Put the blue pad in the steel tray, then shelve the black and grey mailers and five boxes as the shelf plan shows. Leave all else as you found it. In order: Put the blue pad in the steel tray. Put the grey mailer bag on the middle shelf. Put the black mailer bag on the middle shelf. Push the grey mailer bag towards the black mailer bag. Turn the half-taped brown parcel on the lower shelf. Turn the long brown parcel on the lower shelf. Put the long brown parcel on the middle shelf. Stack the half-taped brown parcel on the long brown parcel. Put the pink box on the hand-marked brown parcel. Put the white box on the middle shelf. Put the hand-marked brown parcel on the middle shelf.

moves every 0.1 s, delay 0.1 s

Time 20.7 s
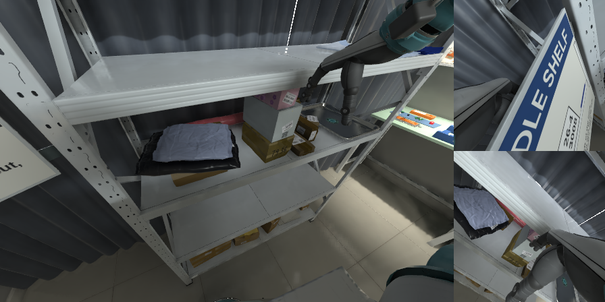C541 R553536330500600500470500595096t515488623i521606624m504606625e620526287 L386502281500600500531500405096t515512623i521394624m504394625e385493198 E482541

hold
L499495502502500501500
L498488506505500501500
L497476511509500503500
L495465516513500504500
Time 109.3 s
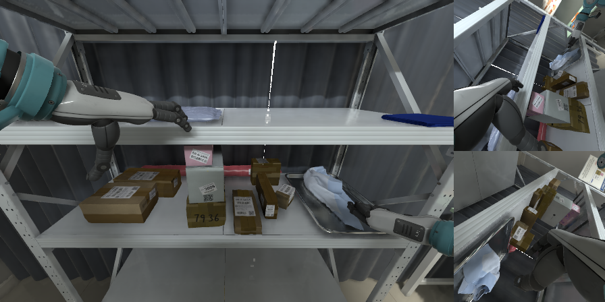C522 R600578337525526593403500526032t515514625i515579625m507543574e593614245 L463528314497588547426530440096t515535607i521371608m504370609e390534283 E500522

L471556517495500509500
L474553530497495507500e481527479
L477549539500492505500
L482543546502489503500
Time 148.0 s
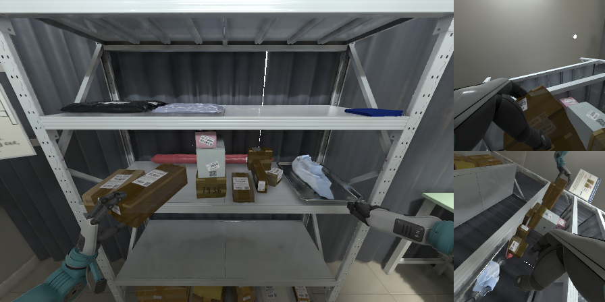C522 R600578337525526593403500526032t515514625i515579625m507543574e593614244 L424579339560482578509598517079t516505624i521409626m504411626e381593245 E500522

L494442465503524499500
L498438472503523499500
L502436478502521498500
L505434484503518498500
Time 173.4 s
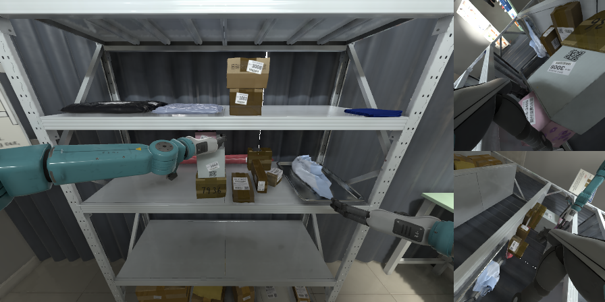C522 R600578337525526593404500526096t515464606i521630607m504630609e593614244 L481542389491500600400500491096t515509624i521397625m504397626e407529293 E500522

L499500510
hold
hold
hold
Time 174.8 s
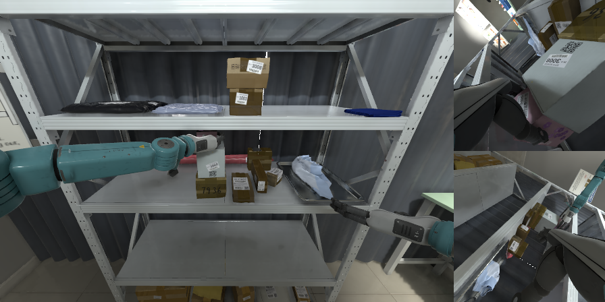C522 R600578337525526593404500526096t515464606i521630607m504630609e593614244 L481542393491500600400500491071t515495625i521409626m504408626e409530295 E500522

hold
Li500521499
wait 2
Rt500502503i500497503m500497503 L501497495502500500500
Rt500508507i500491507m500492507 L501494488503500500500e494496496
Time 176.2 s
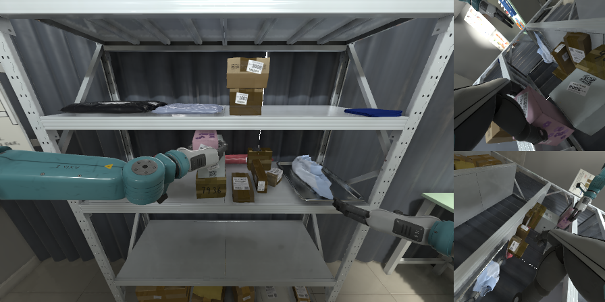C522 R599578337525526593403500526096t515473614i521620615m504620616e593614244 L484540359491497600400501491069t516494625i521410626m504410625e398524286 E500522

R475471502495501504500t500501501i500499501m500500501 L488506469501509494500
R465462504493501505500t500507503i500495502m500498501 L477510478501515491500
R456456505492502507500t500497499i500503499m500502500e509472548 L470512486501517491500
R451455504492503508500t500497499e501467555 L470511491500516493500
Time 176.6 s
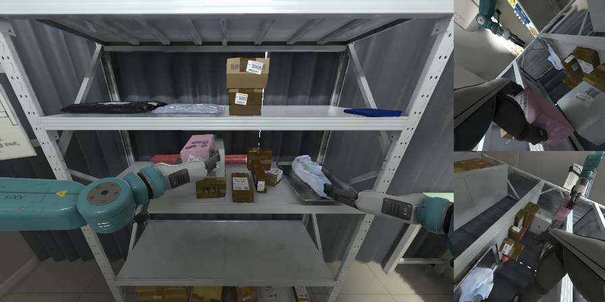C522 R588565338525535590404496528096t515479617i521616617m504618618e597609254 L478543347506496600401510506069t516494625i521410626m504410625e387531279 E500522

R448458504493505508500e491466556 L472510495499515495500
R448463505495506507500i500501499e483466551 L473509497499513496500
R456473504498506506500t500499499 L478508498499509498500
R468484502500504505500 L484507499499505499500
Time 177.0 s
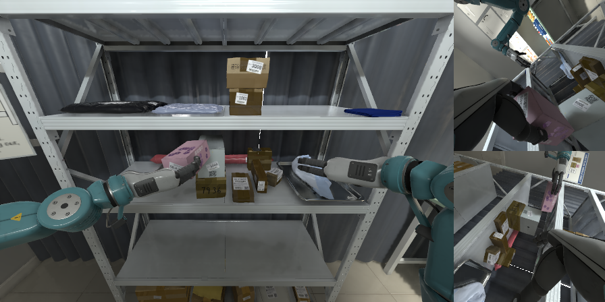C522 R567549340527546585407489536096t515475616i521619616m504620618e594595276 L468547344525496597405517525069t516494625i521411626m504410625e374547265 E500522

R476490502501503504500 L493504499500503499500
R478491502501503503500 L497502498501504499500
R476491502500503503500 L492502498
R466491503501505504500 L482506500501500499500e503541486
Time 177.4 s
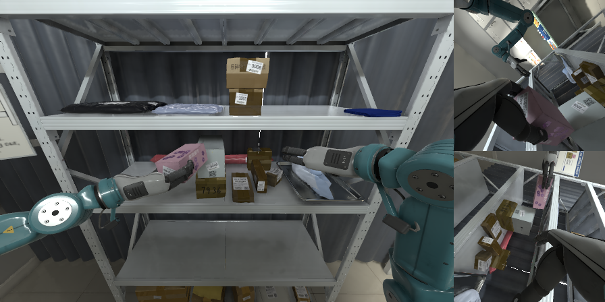C522 R556544341530547583410485541096t515475615i521619616m504620618e587590285 L465549344531497595407518531069t516494625i521411626m504410625e372559260 E500522

R450489504504508505500e462491519 L477508498502498498500e503541481
R438492503507510505500e463489518 L474511496503496498500e503537476
R432497502509511506500e476483516 L472511495504495498500
R433505502512510506500e485483512 L472512494505492498500
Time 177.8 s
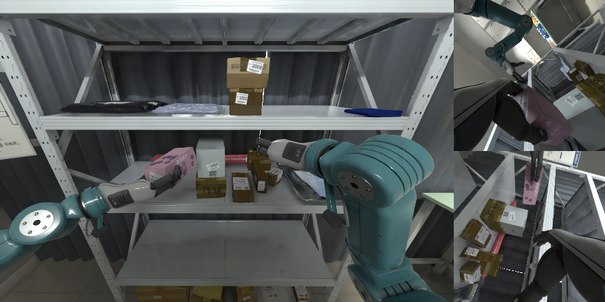C522 R535541342537544582417476550096t515475615i521619616m504620618e575585292 L455553343528494596406519529069t516494625i521411626m504410625e373574253 E500522

R435514504515507505500e478496505 L471515493506488499500
R437522508517503503500e475512497 L465517492506487500500
R440530513519498500500e481521491 L457517492504489503500
R447534521519491496500e497520489 L451516491501491505500
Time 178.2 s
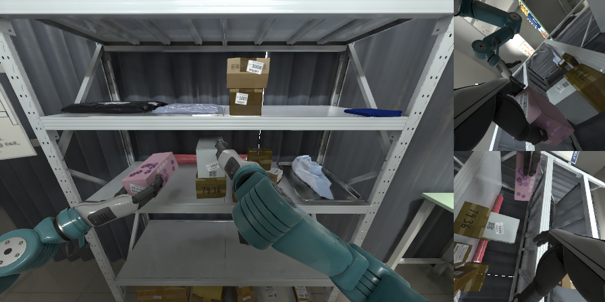C522 R508547345542528586424459551096t515475615i521619616m504620618e566583295 L441560340513487598403518516069t516494625i521411626m504410625e375585239 E500522

R456537530517484491500e512514491 L450515491499492508500
R467536537512479485500 L451514491498492509500
R477532541507476479500 L452512491498493509500
R487523542503476476500 L459509493498495507500
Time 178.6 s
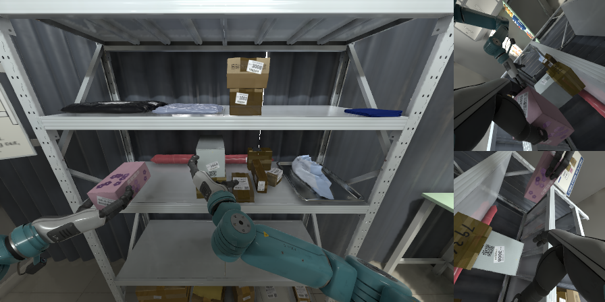C522 R490560358523503597409464523096t515475615i521619616m504620618e567588292 L420566336504489599400506505069t516494625i521411626m504410625e376589225 E500522

R494515540501478476500 L471506495498497505500
R499507533499482479500 L484503497
R501502523499488485500 L494501499499500501500
R502500513499493491500
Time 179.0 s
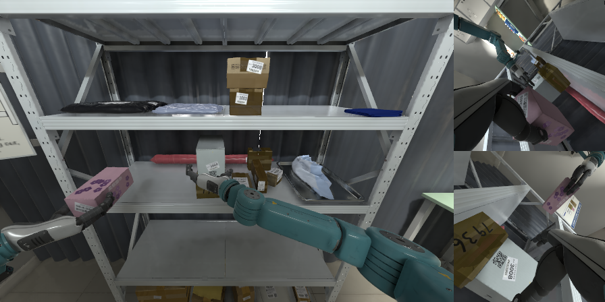C522 R486566373495499600400495495096t515475615i521619616m504620618e577574297 L409568334501491600400500501069t516494625i521411626m504410625e377589218 E500522

L500500500
R501499502
hold
hold
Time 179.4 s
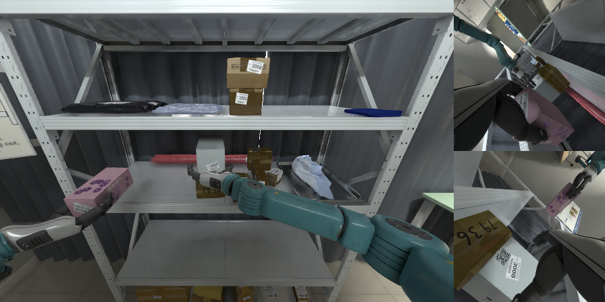C522 R486566375491500600400500491096t515475615i521619616m504620618e579567298 L409568334501492600400500501069t516494625i521411626m504410625e376589219 E500522

R500499507
R499499515500501500500
R499499521
R499500522
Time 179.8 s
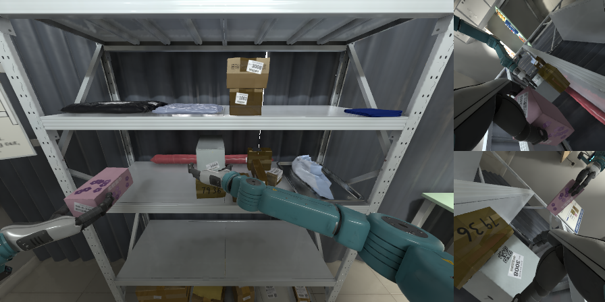C522 R486565379492500600400500492096t515475615i521619616m504620618e577567299 L409568334501492600400500501069t516494625i521411626m504410625e376589219 E500522

R499500518
R499500512
R499499506
hold
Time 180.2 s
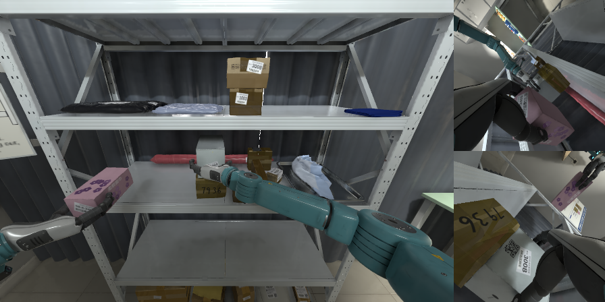C522 R485565386492500600400500492096t515475615i521619616m504620618e573565300 L409568334501492600400500501069t516494625i521411626m504410625e376589219 E500522

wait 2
Rt500504503i500495504m500493504
Rt500511507i500489507m500488507
Rt500512507i500487508m500487507
Ri500489505m500488504
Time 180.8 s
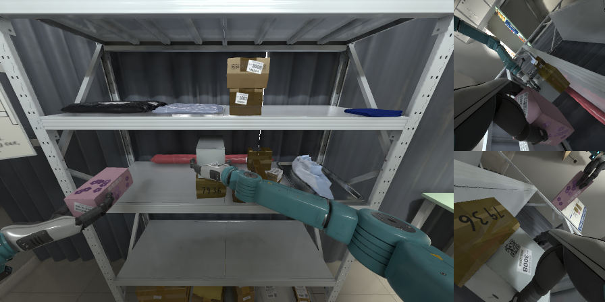C522 R485565386492500600400500492096t515478618i521615619m504614621e573565300 L409568334501492600400500501069t516494625i521411626m504410625e376589219 E500522

Rt500505502i500499500m500488502
Rt501518505i500488504m500499500
Rt501532507i500482505m500495500
Rt501541506i499475506m500490501
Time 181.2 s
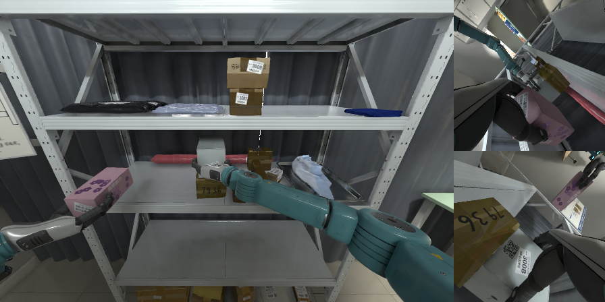C522 R485565386492500600400500492096t515482621i521611621m504607624e573565300 L409568334501492600400500501069t516494625i521411626m504410625e377589219 E500522

Ri499475506m500488501
Ri499475506m500487501
Rt501534504
Rm501486501
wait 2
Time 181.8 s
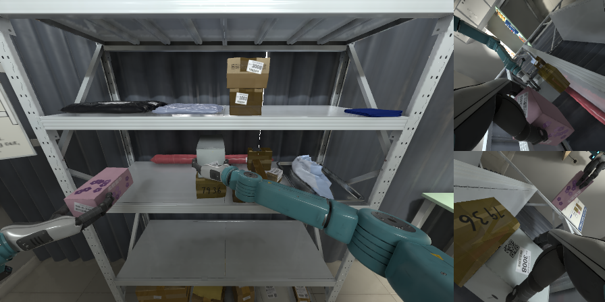C522 R485565386492500600400500492096t515488623i521610622m504608624e573565300 L409568334501492600400500501069t516494625i521411626m504410625e376589219 E500522

R500499497
R500497493
R501497487500500500500
R501497481
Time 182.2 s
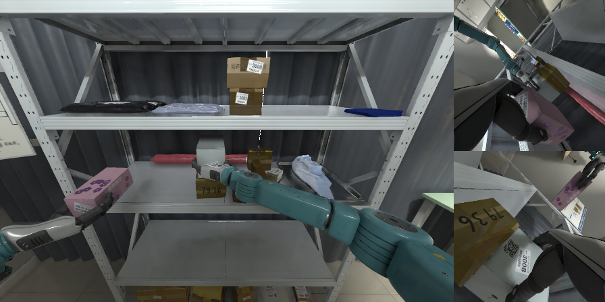C522 R485565384492500600400500492096t516487623i522610622m504608624e574565300 L409568334501492600400500501069t516494625i521411626m504410625e377589218 E500522

R502498478
R502498479
R501500485
R501501491
